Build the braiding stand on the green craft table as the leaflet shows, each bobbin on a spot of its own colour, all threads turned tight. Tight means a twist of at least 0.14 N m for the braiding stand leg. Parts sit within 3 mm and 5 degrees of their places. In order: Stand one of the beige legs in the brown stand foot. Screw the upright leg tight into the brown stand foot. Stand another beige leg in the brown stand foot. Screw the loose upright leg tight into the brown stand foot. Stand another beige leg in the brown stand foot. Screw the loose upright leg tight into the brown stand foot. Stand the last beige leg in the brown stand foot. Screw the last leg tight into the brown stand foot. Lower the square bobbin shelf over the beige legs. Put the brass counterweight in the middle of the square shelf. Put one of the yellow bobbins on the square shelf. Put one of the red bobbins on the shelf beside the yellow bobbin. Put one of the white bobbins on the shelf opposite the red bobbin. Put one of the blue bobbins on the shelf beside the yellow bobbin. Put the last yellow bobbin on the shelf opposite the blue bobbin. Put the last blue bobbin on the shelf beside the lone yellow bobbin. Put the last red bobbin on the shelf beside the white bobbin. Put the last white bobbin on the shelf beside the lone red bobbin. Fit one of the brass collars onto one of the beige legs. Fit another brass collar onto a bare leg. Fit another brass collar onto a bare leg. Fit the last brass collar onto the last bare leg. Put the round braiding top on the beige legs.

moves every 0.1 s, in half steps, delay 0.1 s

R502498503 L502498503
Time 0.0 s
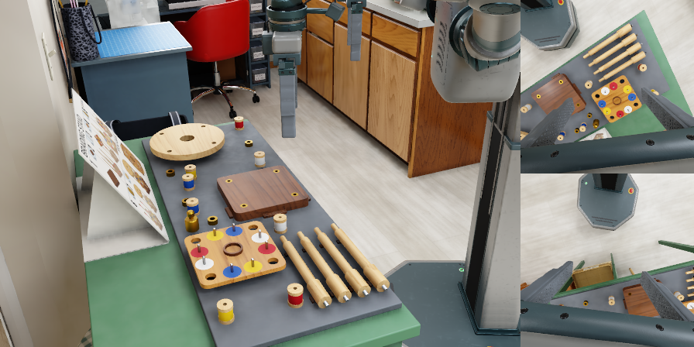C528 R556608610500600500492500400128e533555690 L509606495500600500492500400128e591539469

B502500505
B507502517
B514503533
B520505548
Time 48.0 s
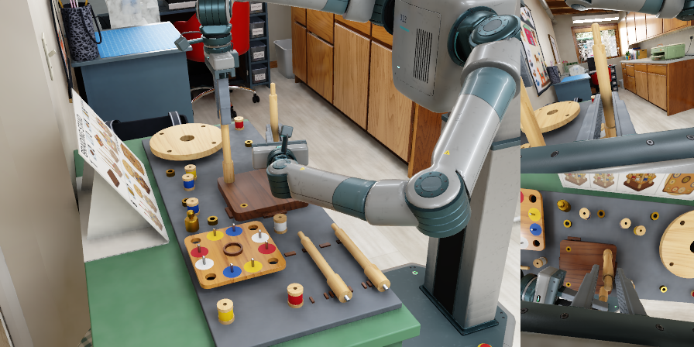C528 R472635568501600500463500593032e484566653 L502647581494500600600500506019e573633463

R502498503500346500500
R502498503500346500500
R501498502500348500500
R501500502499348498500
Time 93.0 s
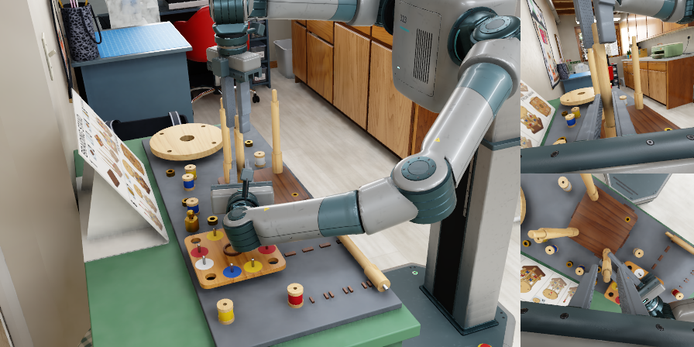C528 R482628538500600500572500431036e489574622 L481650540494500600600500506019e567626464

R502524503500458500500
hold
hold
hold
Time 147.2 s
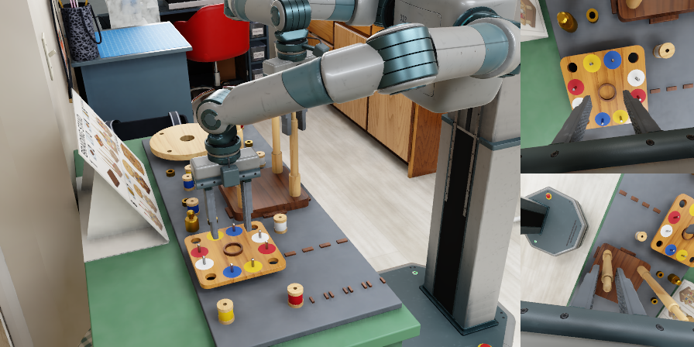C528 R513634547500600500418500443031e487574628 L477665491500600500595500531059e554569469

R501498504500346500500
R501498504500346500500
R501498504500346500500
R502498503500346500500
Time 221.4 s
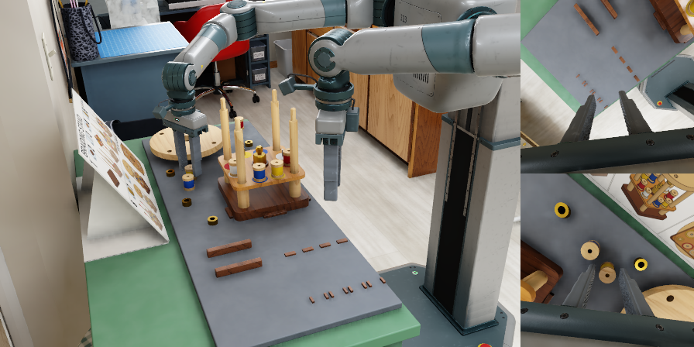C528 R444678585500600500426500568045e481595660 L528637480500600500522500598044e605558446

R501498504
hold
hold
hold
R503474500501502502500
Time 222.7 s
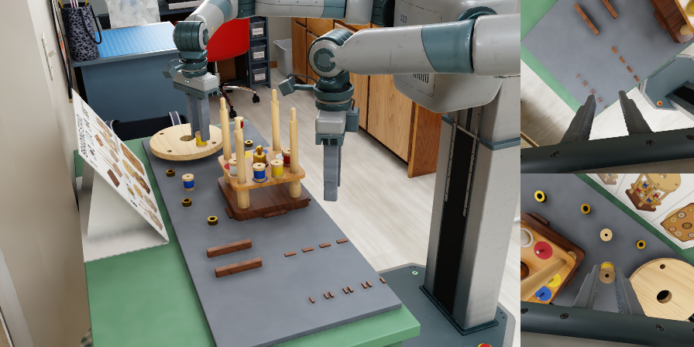C528 R456652585499600500430499572028e482581666 L528637480500600500522500598044e605558446

R638444504500522497500
R628452478500524497500
R608464450500524497500
R574490432500520497500
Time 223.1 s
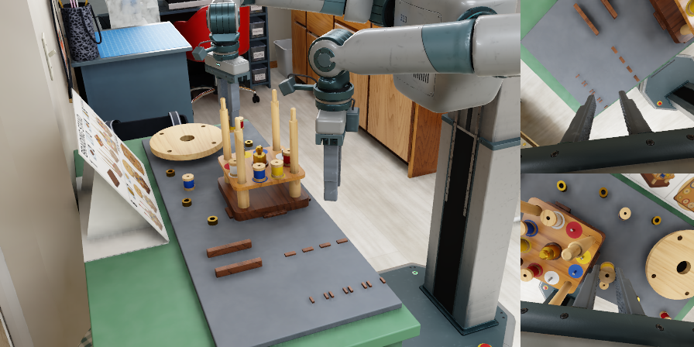C528 R476643584499600500439499580028e483573670 L528637481500600500522500598044e605558446

R540518428499516498500
R515540445499510498500
R502550468
R500540487
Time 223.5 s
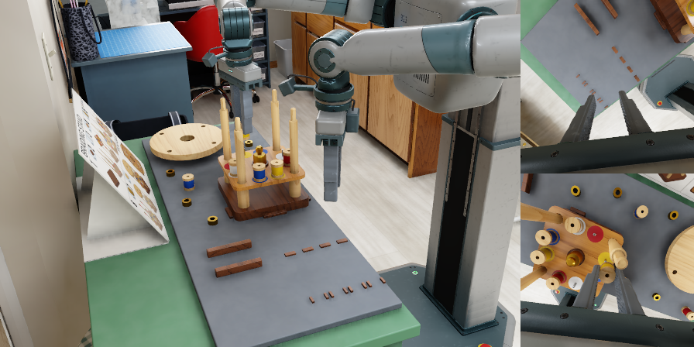C528 R483646574500600501446499584028e483573659 L528637480500600500522500598044e605558446

hold
hold
hold
hold
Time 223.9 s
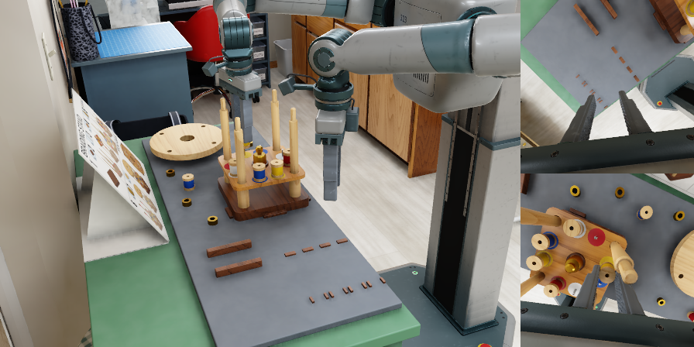C528 R482650573500600500447500585028e482576658 L528637481500600500522500598044e605558446

hold
hold
R500500503
R498502504
R498506504
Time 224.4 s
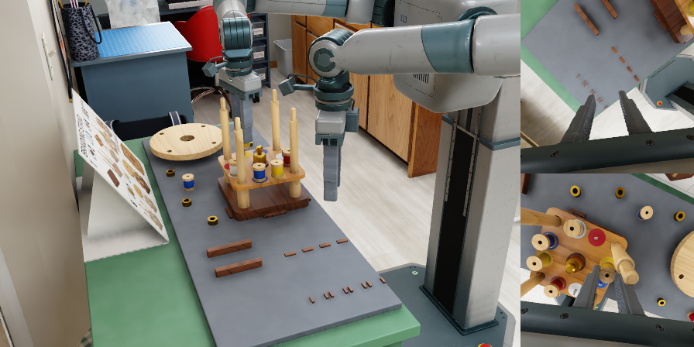C528 R482650572500600500447500585028e482576657 L528637480500600500522500598044e605558446

R500510503
R500512503
R501512502
R502512503
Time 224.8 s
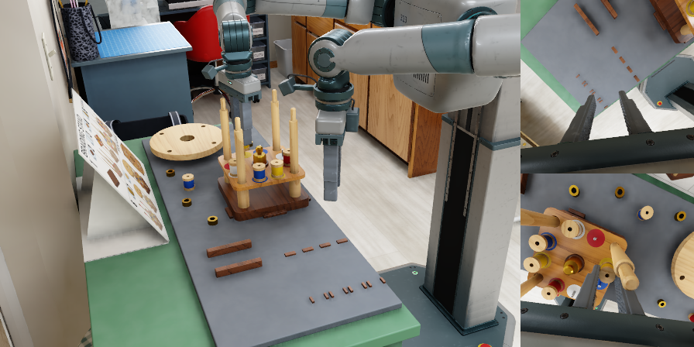C528 R482652573500600500447500585028e482577657 L528637480500600500522500598044e605558446

R502512503
R502512503
R501512504
R501512504
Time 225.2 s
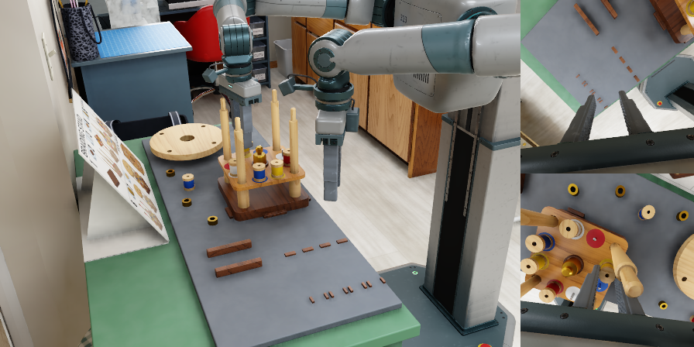C528 R482654573500600500447500585028e482578657 L528637480500600500522500598044e605558446

R501512504
R501508502
R501504502
hold
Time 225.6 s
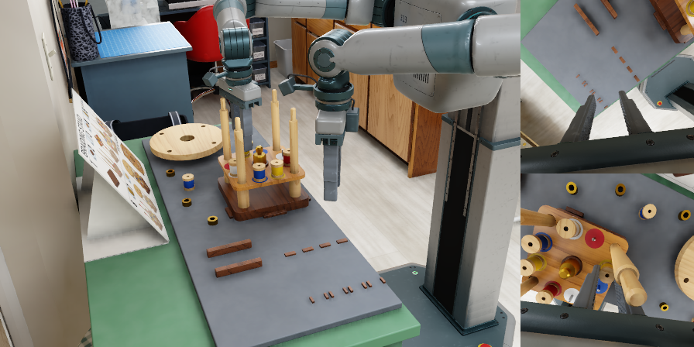C528 R482656573500600500447500585028e482580657 L528637480500600500522500598044e605558446

hold
R502500503500500500510
hold
hold
hold
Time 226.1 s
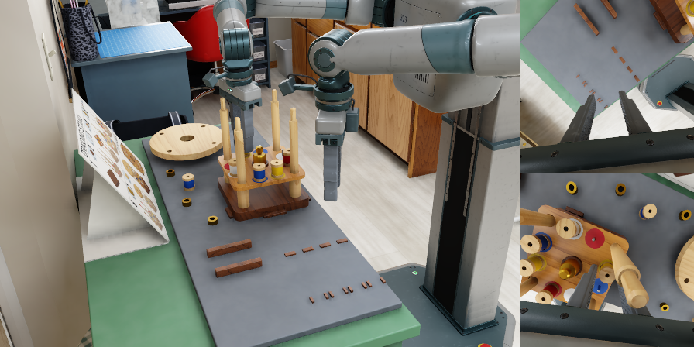C528 R482656573500600500447500585038e482580657 L528637480500600500522500598044e605558446

R501486502
R501464504
R501434512
R503406526e507442522
R497406548502500499500e508444539
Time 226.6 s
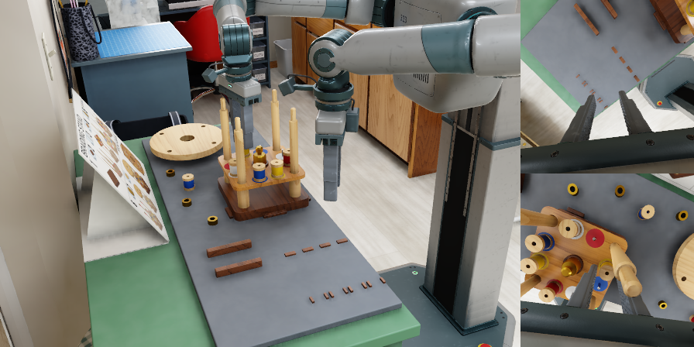C528 R482652573500600500447500585038e482577658 L528637480500600500522500598044e605558446

R484426576502500496500
R455458579505500493503
R418480557505500491500
R388494522505500491500
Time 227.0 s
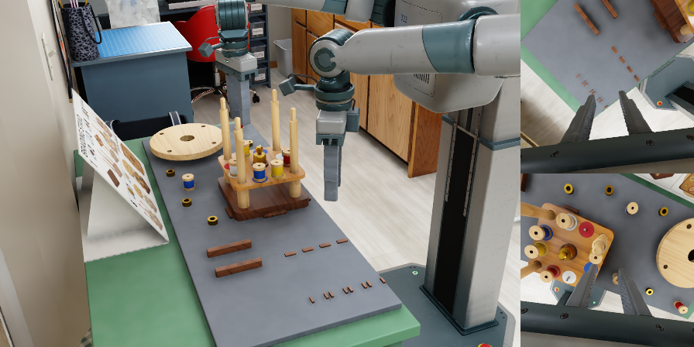C528 R480640582501600501447500585041e483570666 L528637480500600500522500598044e605558446

R371502495507500492500
R372516476505500493500
R379536463505500493500
R399562455503500495503
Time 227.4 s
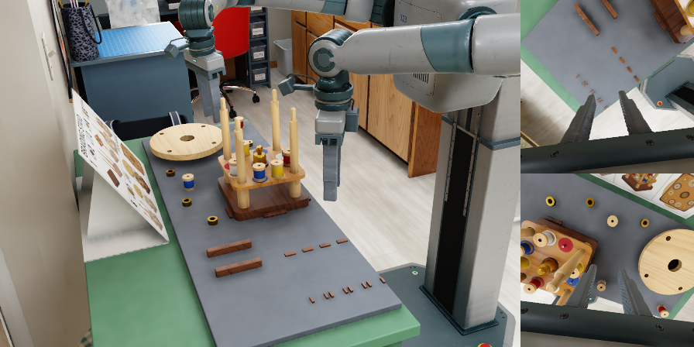C528 R461640583507600504447500585041e483573662 L528637480500600500522500598044e605558446

R423590451505500496500
R450608453505500496500
R469616461
R483610472
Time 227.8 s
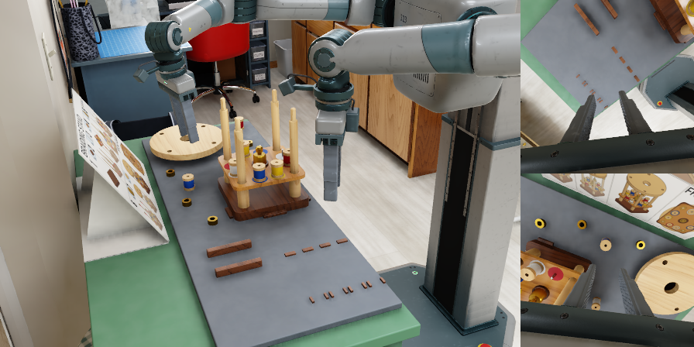C528 R447651576511599507447500585044e483581646 L528637480500600500522500598044e605558446

R493594485
R498570494
R500540500
hold
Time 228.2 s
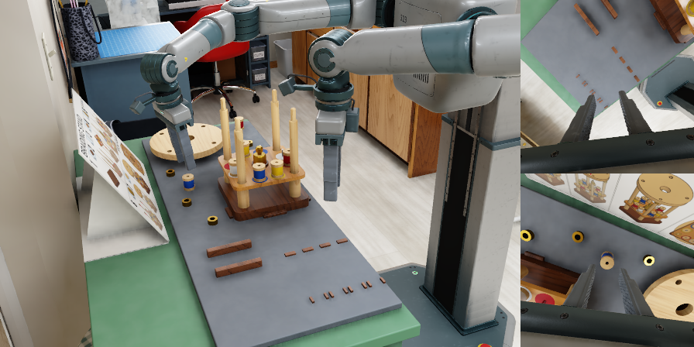C528 R445666572512599508447500585044e483590639 L528637480500600500522500598044e605558446

hold
hold
hold
hold
R501512502500498500500
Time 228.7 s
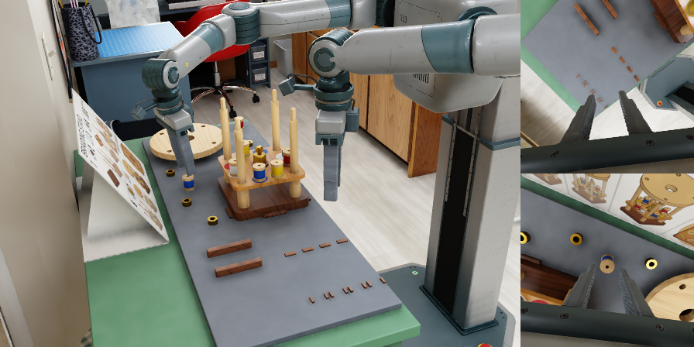C528 R444670572511599508447500585044e483592638 L528637480500600500522500598044e605558446

R500524500
R500534500
R500534500
R501532502
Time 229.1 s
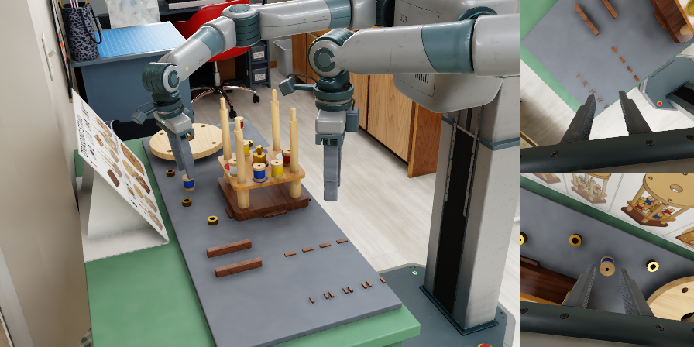C528 R444673572511599508446499584044e484594637 L528637480500600500522500598044e605558446

R502530503
R502520503
hold
hold
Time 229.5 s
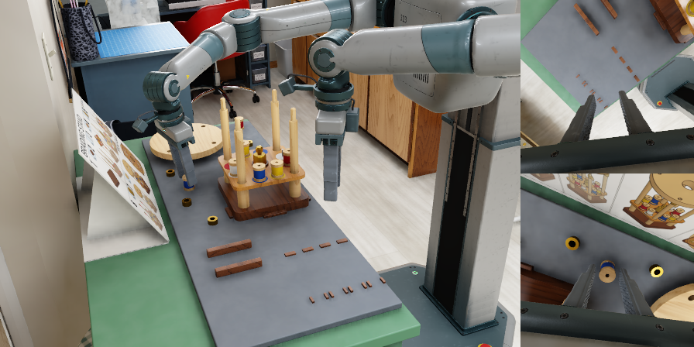C528 R444678572511599508446500584044e484597636 L528637480500600500522500598044e605558446

hold
R502498503500500500479
hold
hold
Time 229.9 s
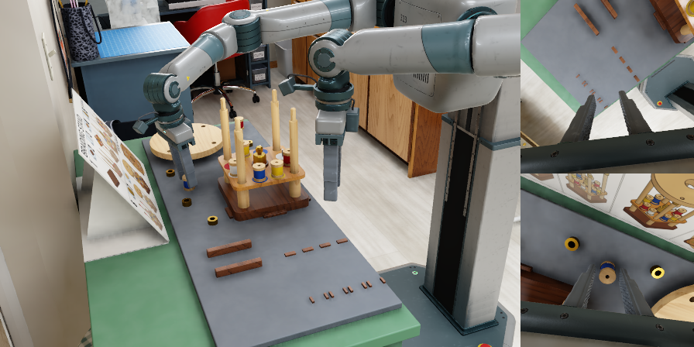C528 R444678572511599508446499584040e484597636 L528637480500600500522500598044e605558446

hold
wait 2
R503474508499500498500
R504446512
R510410523
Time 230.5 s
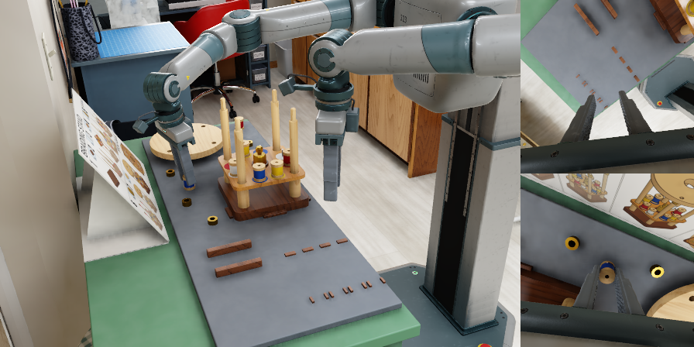C528 R444677572512599508446500584027e484597637 L528637480500600500522500598044e605558446

R519384534
R533370545
R546368553e494418573
R573386554
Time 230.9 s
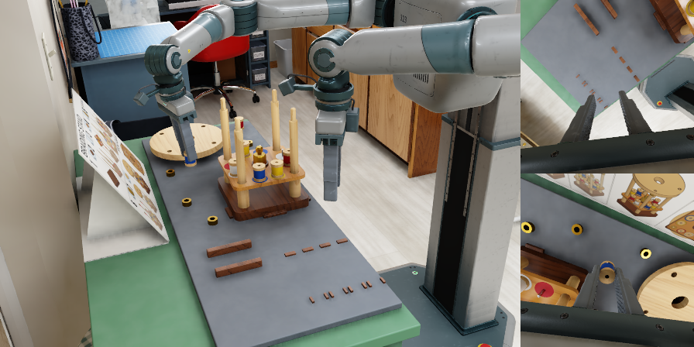C528 R447660577511599507446500584027e482587644 L528637480500600500522500598044e605558446

R600408553
R626440546
R641464540
R651484527
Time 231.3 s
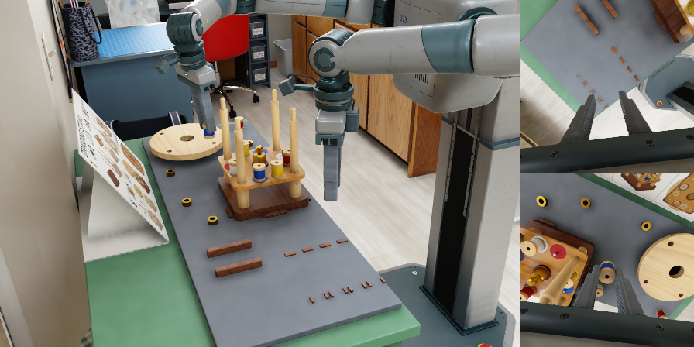C528 R462646584511599507446500584027e482576659 L528637480500600500522500598044e605558446

R651492508
R637500476
R616508450
R582522443
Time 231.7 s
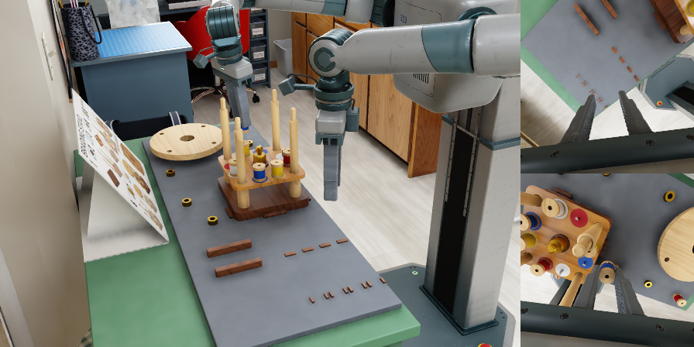C528 R482645585511599507446500584027e482574665 L528637481500600500522500598044e605558446

R553534454
R527530473
hold
hold
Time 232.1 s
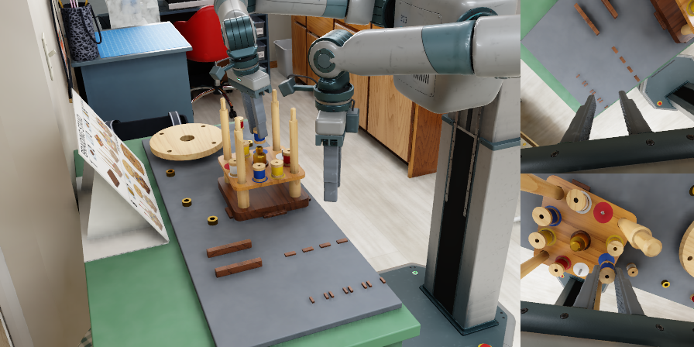C528 R492649577512599508446500584027e482576657 L528637480500600500522500598044e605558446

hold
hold
hold
hold
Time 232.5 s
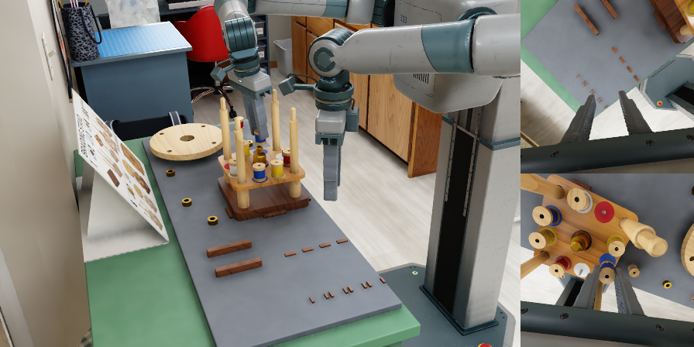C528 R493650576512599508446500584027e482577656 L528637480500600500522500598044e605558446

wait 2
R498502501
R498506501
R500510500
R501512502
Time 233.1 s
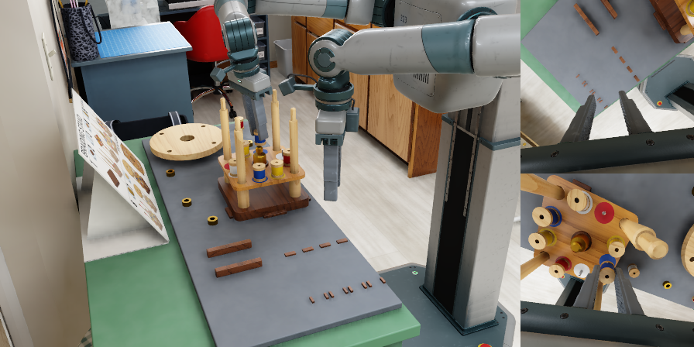C528 R493650576512599508446500584027e482577656 L528637480500600500522500598044e605558446

R501512502
R501512502
R501512502
R502512503
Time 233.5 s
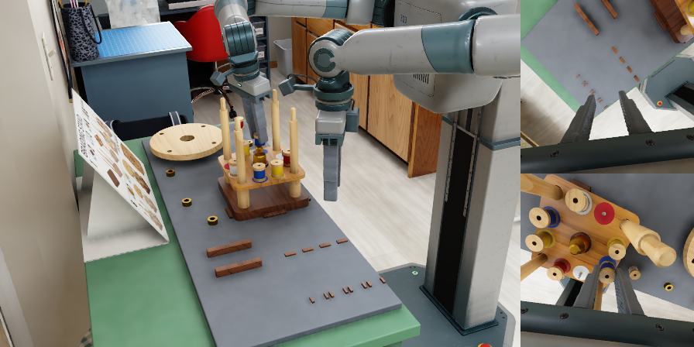C528 R492652576512599508446500584027e482578656 L528637480500600500522500598044e605558446

R502512503
R502512503
R500512503
R500510503
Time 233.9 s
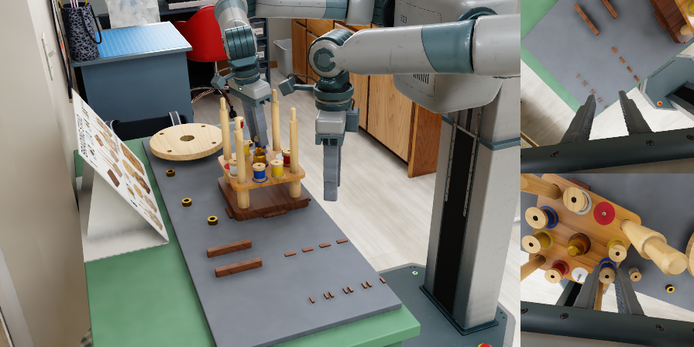C528 R493654576512599508446500584027e482580656 L528637480500600500522500598044e605558446

hold
hold
hold
R502500503498500501511
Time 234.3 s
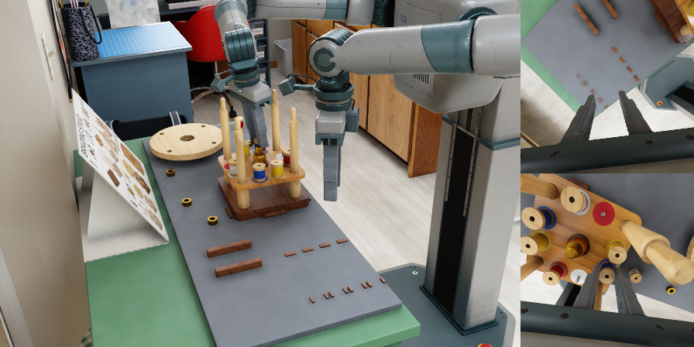C528 R492656576512599508446500584027e482581656 L528637480500600500522500598044e605558446

hold
R502494503
R502472503
R501446507
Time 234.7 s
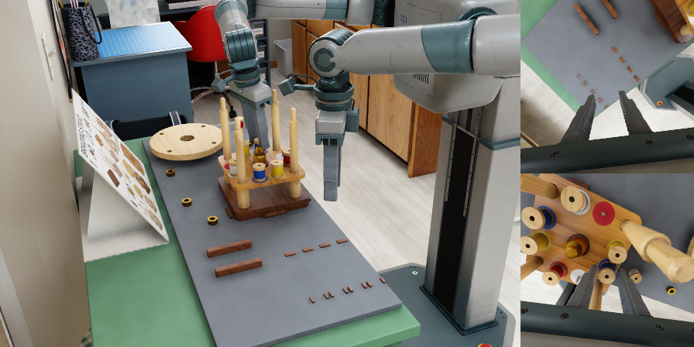C528 R492656576512599507446500584038e482581656 L528637480500600500522500598044e605558446

R497418528
R492404555500498500500e507442548
R485430591500494500500
R479466619500490500500
